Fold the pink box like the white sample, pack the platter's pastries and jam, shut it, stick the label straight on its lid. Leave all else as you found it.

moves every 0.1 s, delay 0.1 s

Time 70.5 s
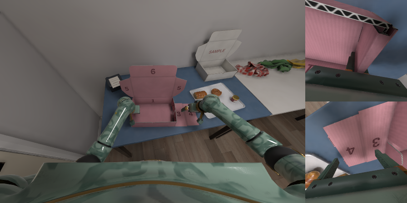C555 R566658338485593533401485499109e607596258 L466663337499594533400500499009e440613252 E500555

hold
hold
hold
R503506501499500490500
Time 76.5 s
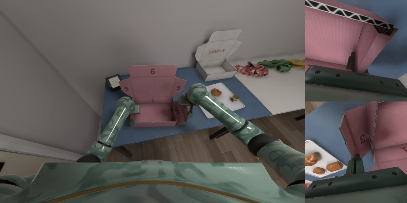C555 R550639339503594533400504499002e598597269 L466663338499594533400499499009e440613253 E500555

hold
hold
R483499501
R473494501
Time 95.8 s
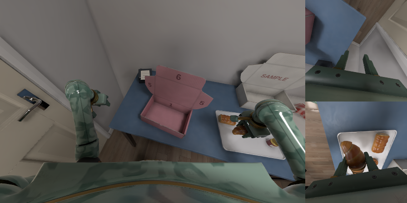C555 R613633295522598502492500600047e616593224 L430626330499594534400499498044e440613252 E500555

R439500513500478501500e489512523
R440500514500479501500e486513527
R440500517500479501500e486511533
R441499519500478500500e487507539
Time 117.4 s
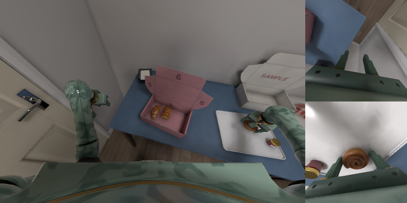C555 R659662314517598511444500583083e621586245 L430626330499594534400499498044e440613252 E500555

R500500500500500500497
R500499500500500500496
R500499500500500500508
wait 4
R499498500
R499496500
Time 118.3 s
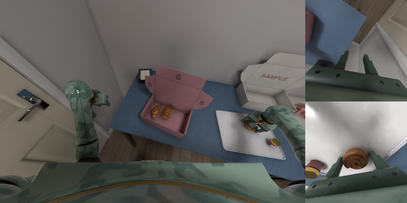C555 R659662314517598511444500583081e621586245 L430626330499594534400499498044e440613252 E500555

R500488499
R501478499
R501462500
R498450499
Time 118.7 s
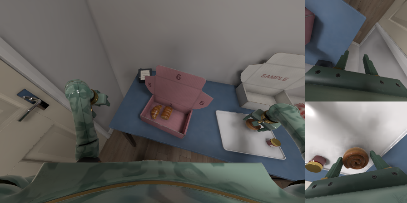C555 R659655313517598511444500583081e623584243 L430626330499594534400499498044e440613252 E500555

R489447497500498500500
R478453494500496500500
R462470490500493501500e509484479
R450487488499492501500
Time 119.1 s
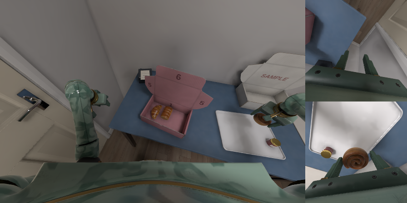C555 R653635312518598513441500580081e630573235 L430626330499594534400499498044e440613252 E500555

R444496486499492501500
R443499486500491501500
R443500486500491501500e497504489
R443501486500491500500
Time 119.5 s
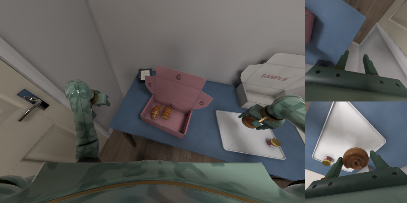C555 R629633306515598515431500572081e631571228 L430626330499594534400499498044e440613252 E500555

R442501486500492500500
R442500486500492501500
R442500486500491501500e494512505
R443500487500491501500e490519508
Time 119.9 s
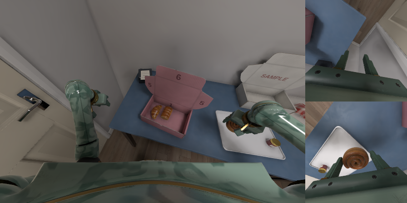C555 R605633300514598516422500563081e630573226 L430626330499594534400499498044e440613252 E500555

R442500488500491501500e486524512
R442500491500491501500e481529517
R442500498499492501500e473535524
R443500507499492500500e466538531
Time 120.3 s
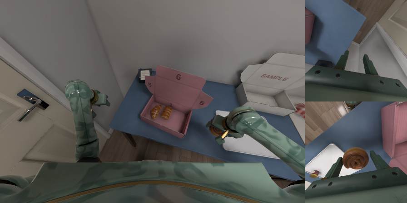C555 R580633295511598518415500552081e624583231 L430626330499594534400499498044e440613252 E500555

R444499516500493500500e460536537
R446499522500494501500e457531540
R447499525e455525541
R448499526e455518541
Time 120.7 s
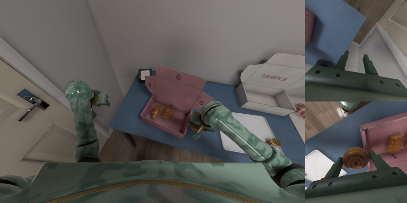C555 R557634303509598518410500544081e607599246 L430626330499594534400499498044e440613252 E500555

R448498526501499500500e461506544
R451498523e464501540
R470499514
R490500504
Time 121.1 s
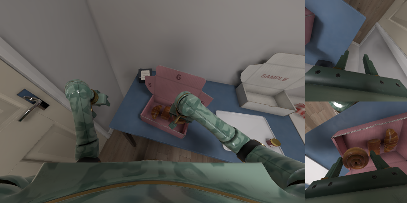C555 R536633313510598519410501543081e589603265 L430626330499594534400499498044e440613252 E500555

hold
hold
hold
hold
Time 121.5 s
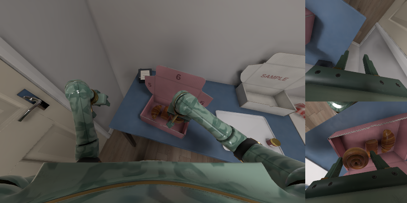C555 R535633313509598519410500543081e587603266 L430626330499594534400499498044e440613252 E500555

R501522498
R501545497
R501555498
R500552500e505501491
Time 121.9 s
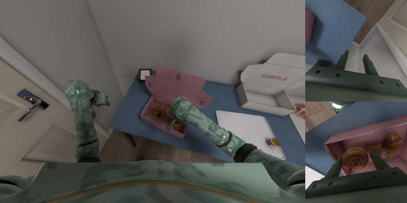C555 R535646313509598518410501544081e587605262 L430626330499594534400499498044e440613252 E500555

R500540500
R501525500
R501514499
R500508499
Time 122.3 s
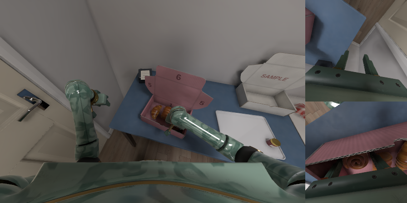C555 R535661313509598519410500543081e588606259 L430626330499594534400499498044e440613252 E500555

R500504500
hold
hold
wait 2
R500500499500500500510
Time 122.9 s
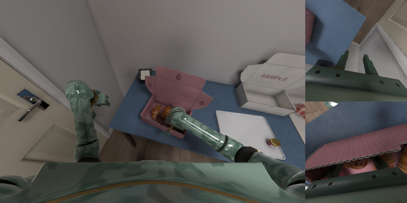C555 R535663313509598519410500543081e587606259 L430626330499594534400499498044e440613252 E500555

R500500499500500500509
hold
R500499500
R500495500
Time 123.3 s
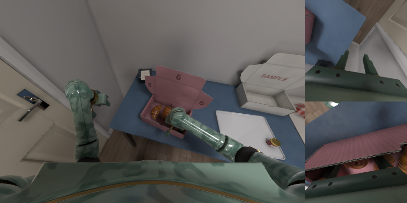C555 R535663312509598519410500543090e588606259 L430626330499594534400499498044e440613252 E500555

R500472500
R501447499e501498506
R506437496e504496507
R515441492e510493506
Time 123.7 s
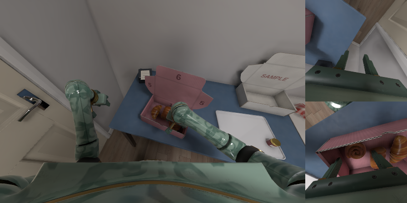C555 R535648312509598519410500543090e588606260 L430626330499594534400499498044e440613252 E500555

R533461483e528490491
R550482474500500500497e545486473
R559495469e554479460
R561499468499501499500e555470454
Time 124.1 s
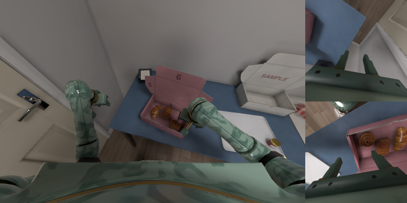C555 R551633304508598519410499543087e600601255 L430626330499594534400500498044e440613252 E500555

R561501469499504499497e554460453
R562501473499506499500e551450455
R565501481500508499497
R566501488500509500500
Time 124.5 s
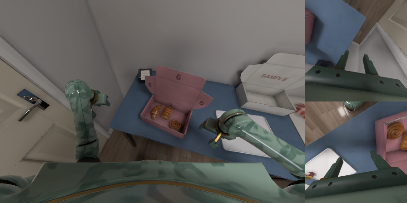C555 R578634292510598518413500549081e623585236 L430626330499594534400500498044e440613252 E500555

R558501494500508500497
R548500498500506500500e516453489
R545500498500506500497e501487474
R554501496500507499500e492507463
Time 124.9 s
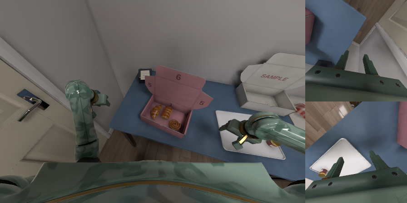C555 R601634290511598517418499558075e636559227 L430626330499594534400500498044e440613252 E500555

R564502494500509499497
R568503494500510499500
R568503494499510499497
R568502494499510499500
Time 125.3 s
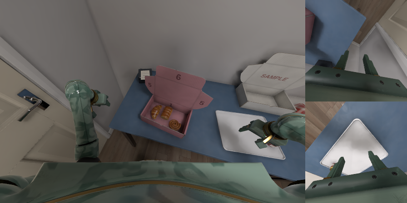C555 R628635289514598516426499567069e633561213 L430626330499594534400500498044e440613252 E500555

R567502495500510500500
R567503495500509500500
R566503495500509500500
R566503495500510499500
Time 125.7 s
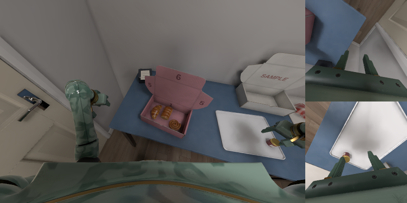C555 R657636288515598513436500576069e632562212 L430626330499594534400500498044e440613252 E500555

R562502495500509499500
R539501496
R513501498500502500500
hold
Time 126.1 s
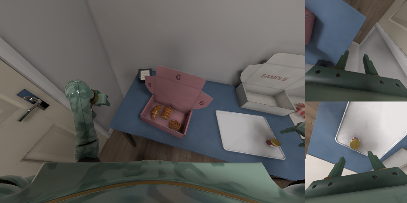C555 R678636286517598512443499582069e634561219 L430626330499594534400499498044e440613252 E500555

hold
hold
hold
hold
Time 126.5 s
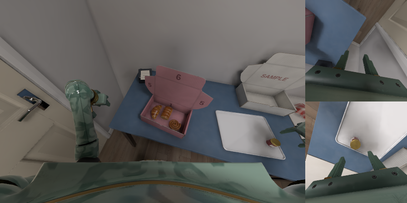C555 R678637286517598512444500583069e634561220 L430626330499594534400499498044e440613252 E500555

R499500500
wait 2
R500500500
hold
R499509500500500500497
R499525500
R499537500
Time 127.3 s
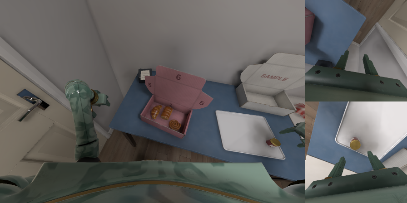C555 R677638286517598512444500583066e634562220 L430626330499594534400499498044e440613252 E500555

R499541500
R499537500
R499530500
R499521500
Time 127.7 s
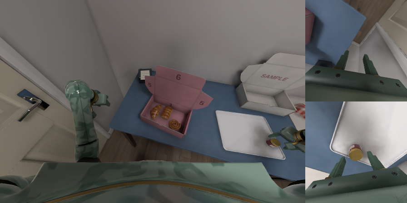C555 R677655286517598512444500583066e632570226 L430626330499594534400499498044e440613252 E500555

R499512500
R499506500
hold
R500500500
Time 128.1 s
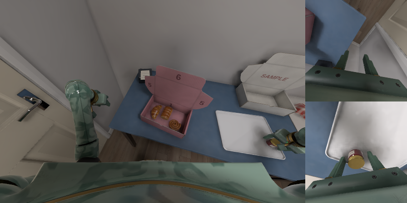C555 R677661286517598512444500583066e629575228 L430626330499594534400499498044e440613252 E500555

R500499500500500500460
R500499500500500500460
R500499500500500500460
R500500500500500500490
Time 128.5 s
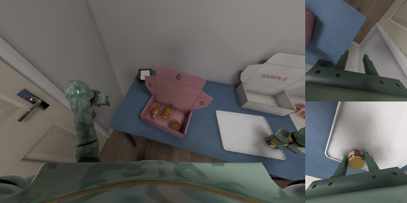C555 R677661286517598512444500583043e629575228 L430626330499594534400499498044e440613252 E500555

R500500500500500500490
R500500500500500500490
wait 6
R500499499
hold
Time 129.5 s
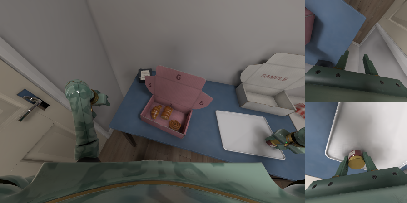C555 R677661287517598512444500583043e629575228 L430626330499594534400499498044e440613252 E500555

hold
hold
R500497500
R500495500
R501488500
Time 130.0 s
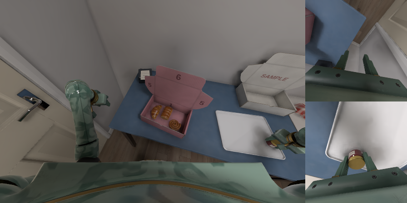C555 R677661286517598512444500583043e630574228 L430626330499594534400499498044e440613252 E500555

R501478499
R501460499
R497447500
R482447504500497500500e506473478
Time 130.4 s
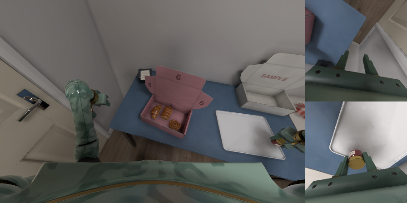C555 R678651286517598512444500583043e633567224 L430626330499594534400499498044e440613252 E500555

R467457507500494500500
R454474509500490500500
R445490512499486500500
R440499513499484500500
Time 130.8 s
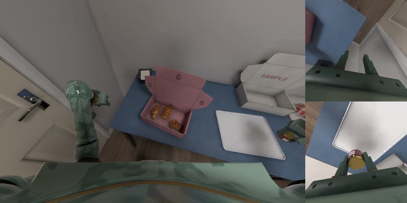C555 R665633289516598514437500577043e634559216 L430626330499594534400499498044e440613252 E500555

R438500513500484501500e496511498
R438500513500485501500
R438499514501484500500
R438499514500484500500
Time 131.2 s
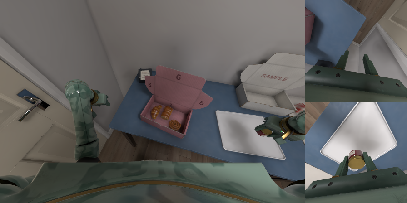C555 R639633294513598516421501561043e633561215 L430626330499594534400499498044e440613252 E500555

R439500513500485501500
R445500512500486501500
R453500510500488501500e505490532
R456499509500489501500e496517519
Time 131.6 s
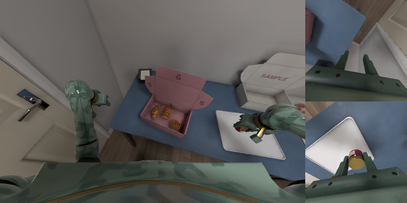C555 R614633299510598518409501542043e637556227 L430626330499594534400499498044e440613252 E500555

R449499510500487501500e487544513
R440500512501485501500e479555518
R437499514501484501500e474554524
R437499514500484501500e469549529
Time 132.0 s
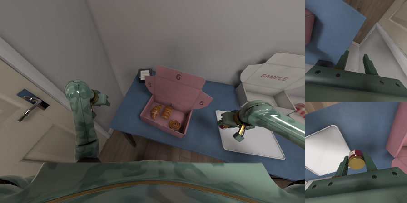C555 R592633303505598520403500525043e632570235 L430626330499594534400499498044e440613252 E500555

R438499513500484500500e466543532
R444499511501486500500e467534531
R467499507501492500500e479519519
R490499502
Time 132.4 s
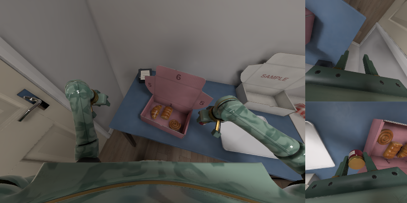C555 R567633309501598521400500502043e618589248 L430626330499594534400499498044e440613252 E500555

R500499499500500501500
hold
B500501499
B500504491
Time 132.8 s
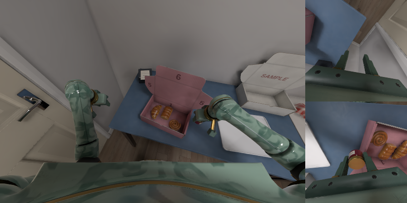C555 R564633309500598521400500500043e616590249 L430626330499594534400499498044e440613252 E500555

B501510476
B501516460
B502521447
B503525438
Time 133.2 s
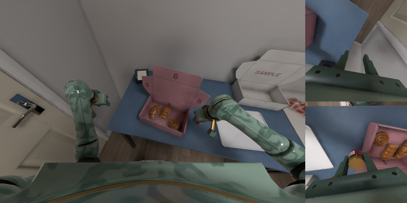C555 R564633309500598521400500500043e616590249 L430626330499594534400499498044e440613252 E500555

B503528432
B503529429
B503529431
B503527436
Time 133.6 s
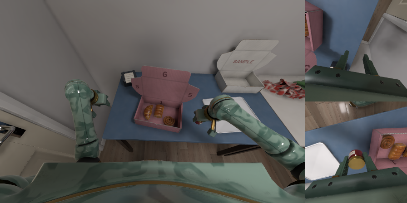C555 R564633309500598521400500500043e616590249 L430626330499594534400499498044e440613252 E500555

B503522446
B502517458
B501511473
B500505488
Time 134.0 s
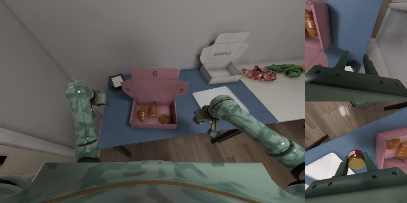C555 R564633309500598521400500500043e617590249 L430626330499594534400500498044e440613252 E500555

hold
hold
hold
hold
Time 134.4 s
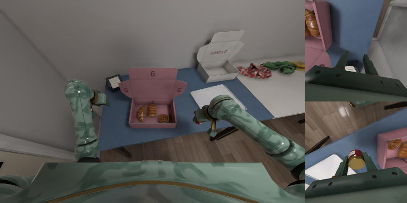C555 R564633309500598521400500500043e616590249 L430626330499594534400499498044e440613252 E500555

R482499512
R466499524
R458499530
R457499530
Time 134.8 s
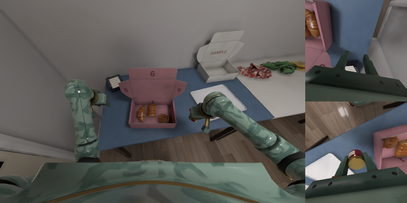C555 R557633314500598521400500500043e610594256 L430626330499594534400499498044e440613252 E500555

R458499529
R459499528
R459499529500500500500e457504528
R459499529
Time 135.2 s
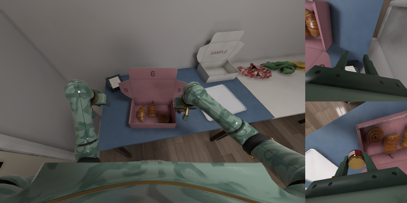C555 R539633327500598521400500500043e592598271 L430626330499594534400499498044e440613252 E500555

R459499529
R461498526
R476498516
R492499506
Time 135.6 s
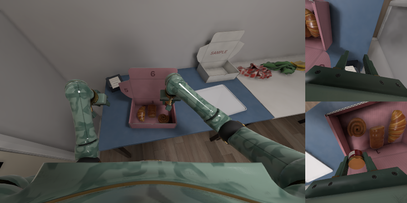C555 R522633339501598520400501500043e574597282 L430626330499594534400499498044e440613252 E500555

hold
hold
hold
hold
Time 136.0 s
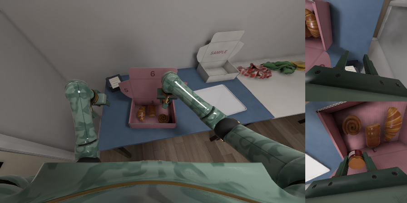C555 R519633341500598521400500500043e572596283 L430626330499594534400499498044e440613252 E500555

R501521500
R501543501
R501552501
R501549501
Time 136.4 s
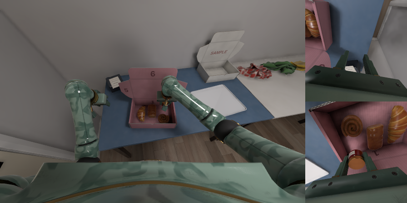C555 R520642341500598520400500500043e572598281 L430626330499594534400499498044e440613252 E500555

R500538499
R500525499
R501514499
R501508499
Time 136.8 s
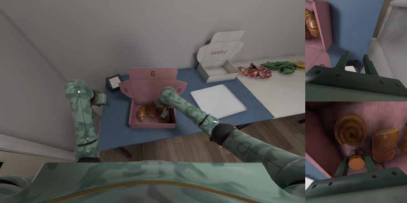C555 R520659341500598521400500500043e570600279 L430626330499594534400499498044e440613252 E500555

R500504499
hold
hold
hold
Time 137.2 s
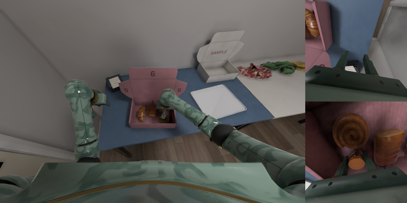C555 R520661341500598521400500500043e570600278 L430626330499594534400500498044e440613252 E500555

R500499500500500500510
R500499500500500500509
hold
hold
R500486500 L502492501502507499500
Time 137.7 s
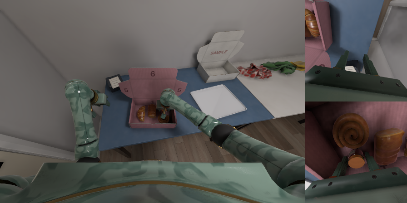C555 R520661341500598521400500500052e570600278 L430626330499594534400499498044e440613252 E500555

R500460500 L506480503504518496500
R502441499 L508471504506527494500e500495517
R506437498e509491510 L509467506507530493500e478494517
R515439495500492500500 L509467506507530493500e448491514
